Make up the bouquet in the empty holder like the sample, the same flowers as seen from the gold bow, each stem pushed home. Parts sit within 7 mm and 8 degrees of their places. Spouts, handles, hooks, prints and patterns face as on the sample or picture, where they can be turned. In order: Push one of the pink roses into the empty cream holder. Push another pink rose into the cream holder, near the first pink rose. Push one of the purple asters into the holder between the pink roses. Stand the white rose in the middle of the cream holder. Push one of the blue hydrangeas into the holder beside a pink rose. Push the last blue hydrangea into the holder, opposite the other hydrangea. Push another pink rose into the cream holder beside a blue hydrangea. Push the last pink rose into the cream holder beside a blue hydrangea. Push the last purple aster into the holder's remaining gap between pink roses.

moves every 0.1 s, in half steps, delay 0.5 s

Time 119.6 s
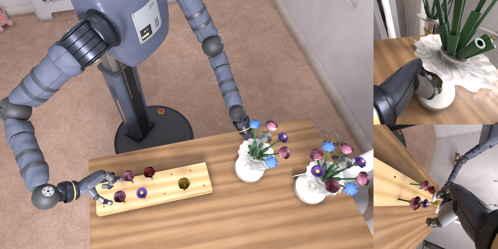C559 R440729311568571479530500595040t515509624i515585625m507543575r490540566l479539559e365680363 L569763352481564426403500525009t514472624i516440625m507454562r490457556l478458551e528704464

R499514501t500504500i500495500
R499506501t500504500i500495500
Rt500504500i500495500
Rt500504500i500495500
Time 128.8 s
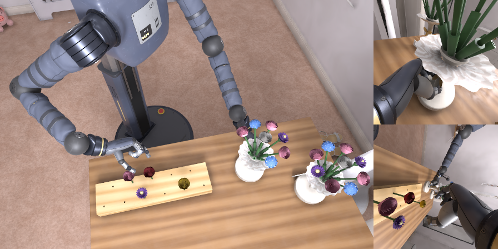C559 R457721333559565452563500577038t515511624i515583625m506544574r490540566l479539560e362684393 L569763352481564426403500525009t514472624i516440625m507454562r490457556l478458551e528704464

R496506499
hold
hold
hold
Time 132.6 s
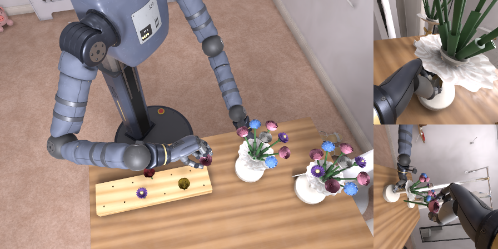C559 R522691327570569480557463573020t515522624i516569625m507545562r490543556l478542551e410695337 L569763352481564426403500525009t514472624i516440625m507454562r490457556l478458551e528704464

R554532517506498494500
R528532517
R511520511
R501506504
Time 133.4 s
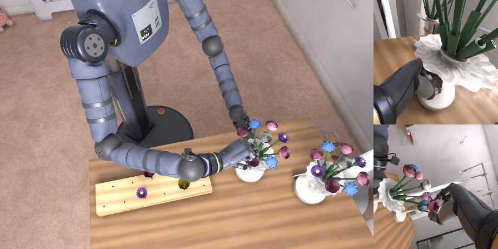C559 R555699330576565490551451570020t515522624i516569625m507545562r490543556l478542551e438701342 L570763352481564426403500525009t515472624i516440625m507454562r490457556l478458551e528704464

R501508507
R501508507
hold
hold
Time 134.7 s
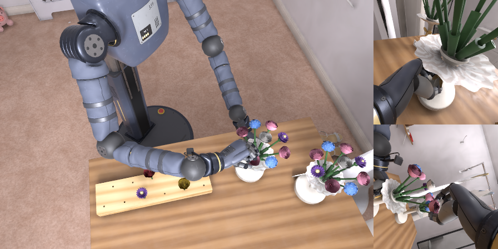C559 R556702332576564491551449570018t515524624i515568625m507545563r490543556l478542551e438702344 L569763352481564426403500525009t514472624i516440625m507454562r490457556l478458551e528704464

R506522511
R504516510
hold
hold
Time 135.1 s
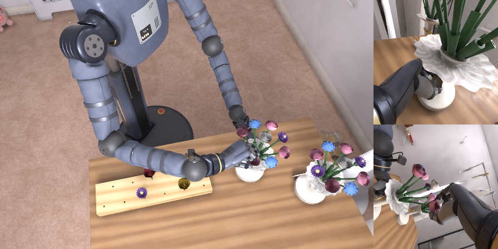C559 R558706334576564492550449569017t514525624i515568625m507545562r490543556l478542551e439703346 L569763352481564426403500525009t514472624i516440625m507454562r490457556l478458551e528704464

R501508504501500501500
hold
hold
R500504503t503510498i502491498
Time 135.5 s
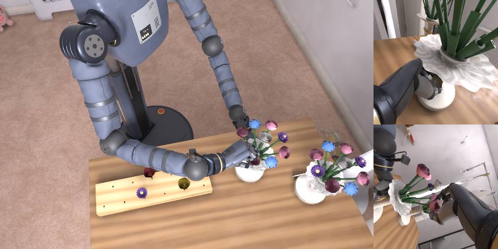C559 R558708335576564492550449569016t514525624i515568625m507545562r490543556l478542551e439704347 L569763352481564426403500525009t514472624i516440625m507454562r490457556l478458551e528704464

R499500501t501500500i500499500
Rt500499500i500501500
R500498500t500498500i500502500
R496484493t500497500i500503500
R489468486t500493500i500508500m500499503r500499502l500499501
R470454476497504503500t501487500i500513500m500499507r500498504l500499504
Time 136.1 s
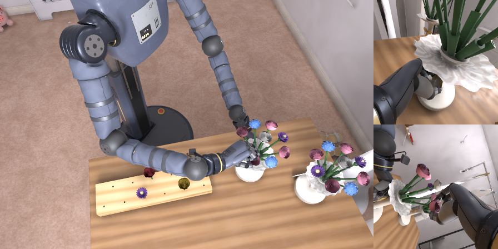C559 R558708335576564492551448569017t514524624i515568625m507545562r490543556l478542551e439704347 L569763352481564426403500525009t514472624i516440625m507454562r490457556l478458551e528704464

R449452468494508506500t501491500i500510500m500498507r500499503l500499503
R424472471490512507500i500504500m500500506r500499506l501499505
R403498478490514510500t501500500m500500505l501499504
R395514482489516511500r500499505l501499504
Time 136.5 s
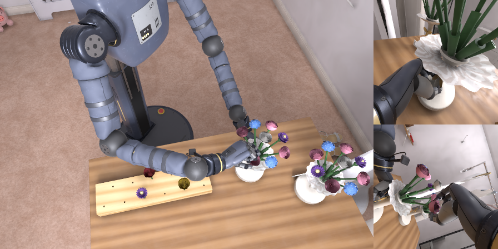C559 R558706334576565492551449569023t514520624i515572625m507545562r490543556l478542551e439703345 L569763352481564426403500525009t514472624i516440625m507454562r490457556l478458551e528704464

R397522486489516511500r500500502l500500502e395492513
R400528489489516511500m500500501r500500502l500500501e399490523
R400532489489516511500e401484528
R400534489489516511500e402482535
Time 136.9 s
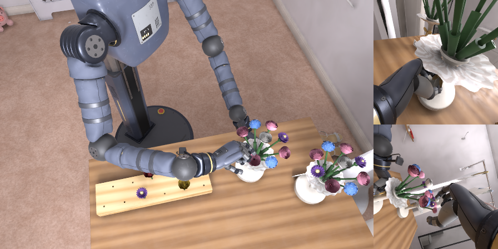C559 R545699327572567483558455568038t514510624i514583625m507543571r490541562l478540556e423700340 L570763352481564426403500525009t514472624i516440625m507454562r490457556l478458551e528704464

R400536492487516513500e408480543
R402538492487516513500e413480552
R402538492489516511500e420478559
R401540491489516511500e426478564
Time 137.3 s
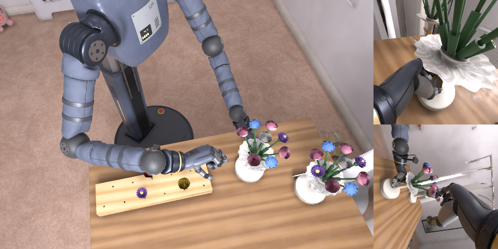C559 R522705324563571469569466563037t515511624i514582625m507543574r490540566l479539559e400697345 L570763352481564426403500525009t514472624i516440625m507454562r490457556l478458551e528704464

R401542491487516513500e433478569
R404544491487516513500e441478572
R407546491489516511500
R412550491489516511500
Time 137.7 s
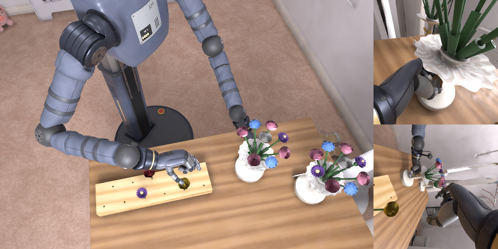C559 R499713321552573455579478557037t515511624i514582625m507543574r490540566l479539559e381693356 L569763352481564426403500525009t514472624i516440625m507454562r490457556l478458551e528704464

R422550492490514510500
R442544495491512508500
R462534495494508506500
R482520498499504504500
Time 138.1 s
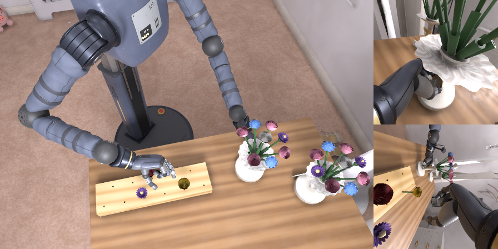C559 R477722318540572443587490549037t515511624i514582625m507543574r490540566l479539559e367687371 L569763352481564426403500525009t514472624i516440625m507454562r490457556l478458551e528704464

R494506500
R499500501
hold
hold
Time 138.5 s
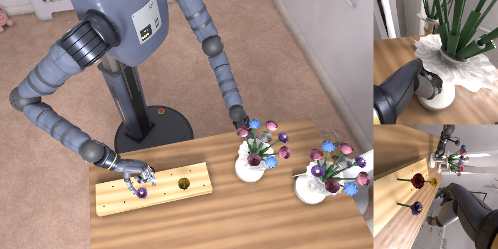C559 R462732316530570435592499540037t515511624i514582625m507543574r490540566l479539559e362684380 L569763352481564426403500525009t514472624i516440625m507454562r490457556l478458551e528704464

R500518500t500504500i501496500
R500538500t500505500i501495500e510512504
R500540500i501495500e510514504
R500530500t500504500i500495500e506508500
R500516500t500504500i500495500e501502496
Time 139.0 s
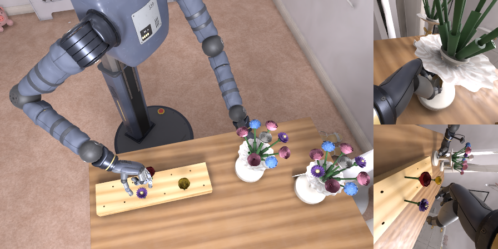C559 R460734316528570434592500539037t515511624i514582625m507543574r490540566l479539559e362684381 L569763352481564426403500525009t514472624i516440625m507454562r490457556l478458551e528704464

Rt500504500i500495500e499500499
Rt500504500i500495500
R499496501t500504500i500495500
R499480501t500502499i500497499
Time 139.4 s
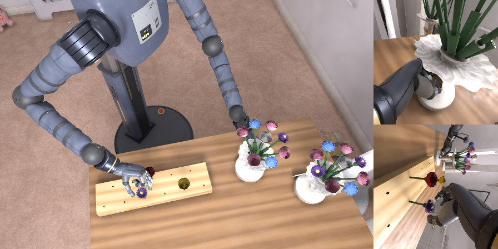C559 R461741316528570435592500539030t515515624i515577626m507543574r490540566l479539559e364686381 L569763352481564426403500525009t514472624i516440625m507454562r490457556l478458551e528704464

R499458501t500507499i501493499m500500498r500500498l500500499
R499432501t500509498i501491498m500500497r500500497l501500497
R504412501499500499500m500500497r500500497
R521406502500500494500t500510499i501490498m500500497r500500497l501501497
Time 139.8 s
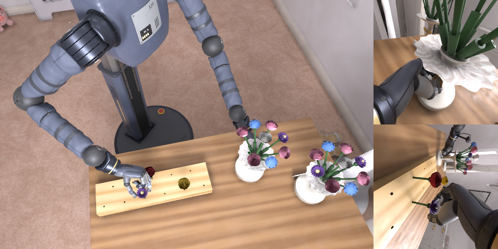C559 R461742316528570434592500539024t515519625i515572626m507543574r490540566l479539559e364686381 L569763352481564426403500525009t514472624i516440625m507454562r490457556l478458551e528704464

R541412505503498489500m500500497r500500497e511512483
R562422506502496484500m500500497r500500497l500500498
R576430506503496483500m500500497r500500497l500500498
R586440508504496484500
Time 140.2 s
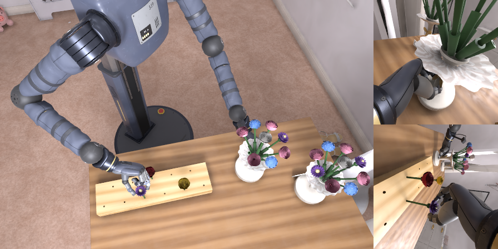C559 R461731316528570434592500539022t515520624i516571625m507543572r490540564l479539557e362683381 L569763352481564426403500525009t514472624i516440625m507454562r490457556l478458551e528704464

R588446509503496486500m500500497r500501497l500501498
R589448511502496484500e574550455
R592452513502496484500
R592456519503498483500m500501498r499501499l500501499
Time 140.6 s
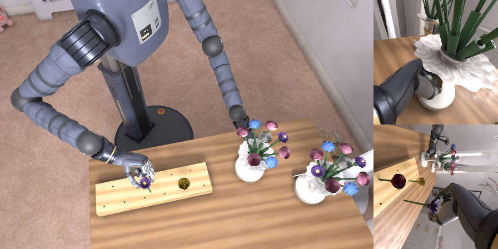C559 R471712317536568436591491541020t515521624i516570625m507543568r490540560l479540554e367688375 L569763352481564426403500525009t514472624i516440625m507454562r490457556l478458551e528704464

R592460525503496483500
R590464532503496486500
R589470539503496486500t501508498m500501499r500501499l500500499e596540501
R589478550503496483500t501510498i501491498e593540523
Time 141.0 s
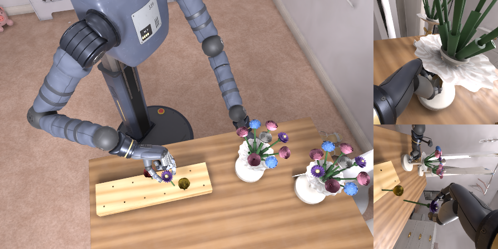C559 R491700319545565439588480543019t515522624i516569625m507543565r490541557l479541552e383699364 L569763352481564426403500525009t514472624i516440625m507454562r490457556l478458551e528704464

R586486559503496483500e585536537
R580496564502496484500e575530547
R577508564503496486500e562524554
R569524556503496486500e542518548
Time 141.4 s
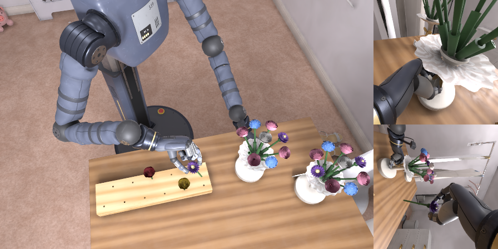C559 R512692325553561441584470544020t515522624i516569625m507545563r490542557l478542551e404708361 L569763352481564426403500525009t514472624i516440625m507454562r490457556l478458551e528704464

R560536544502496487500e518508521
R542540526501498490500e504502504
R525534512
R511520506
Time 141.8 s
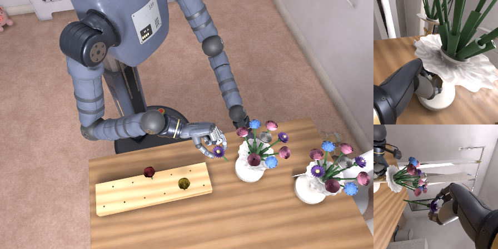C559 R531690338561556444579459546019t516523624i516569625m507545562r490542556l478542551e421715371 L570763352481564426403500525009t514472624i516440625m507454562r490457556l478458551e528704464

R501506501
hold
hold
hold
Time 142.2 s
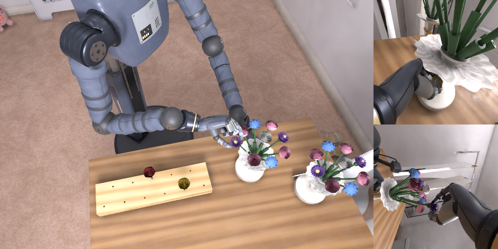C559 R544697346567551446575452546019t516523624i516569625m507545562r490542556l478542551e424716374 L570763352481564426403500525009t515472624i516440625m507454562r490457556l478458551e528704464

hold
R503504500
R506508500
R507508501
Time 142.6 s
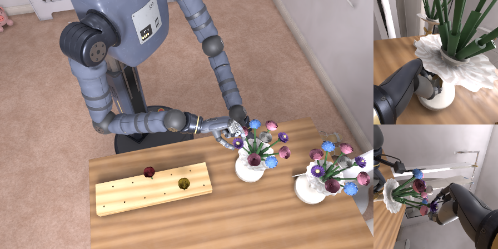C559 R544699346567551446574452547019t516523624i516569625m507545562r490542556l478542551e424716374 L570763352481564426403500525009t514472624i516440625m507454562r490457556l478458551e528704464

R506508503
hold
hold
hold
R501504501501498499500t501514497i501485496m500500501l501500501
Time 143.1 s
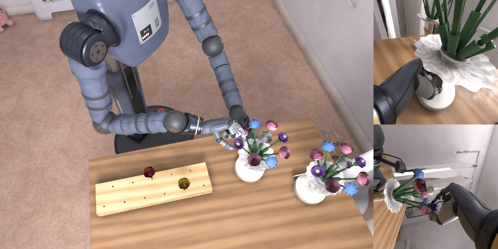C559 R545700346567551446575452547019t516523624i516569625m507545562r490542556l478542551e424716374 L570763352481564426403500525009t514472624i516440625m507454562r490457556l478458551e528704464

R503508503500498497500t502519495i502481494
R504514501500500497500i503481494r500501500
R507520501t503519495
R511524503i503481495
R513526504m500500499l500500499
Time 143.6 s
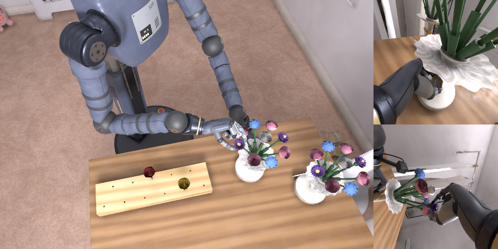C559 R546701346567551446574452547019t515523624i516569625m507545562r490542556l478542551e424716374 L570763352481564426403500525009t514472624i516440625m507454562r490457556l478458551e528704464

R513526504
R513524504
R511520503
R507516501
